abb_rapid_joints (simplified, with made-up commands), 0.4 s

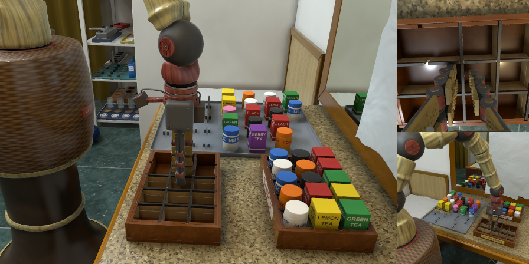R joints 28 31 37 84 0 28 -34, 537 -270 50, 0 0 -100, 10 -100 0, 18. Torso joints 266. Base. Camera 658 -889 459, -12 89 -44, 99 15 2
MoveAbsJ [28.2,31.0,36.7,84.1,0.2,28.1,-33.9], v10, fine, tool0;
g_MoveTo 18.0;
Set_torso [266.3];
Set_base [0.0,0.0,0.0];

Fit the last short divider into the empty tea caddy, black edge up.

MoveAbsJ [27.1,26.6,36.0,86.8,0.2,30.4,-31.1], v100, fine, tool0;
Set_base [-0.1,0.1,0.0];
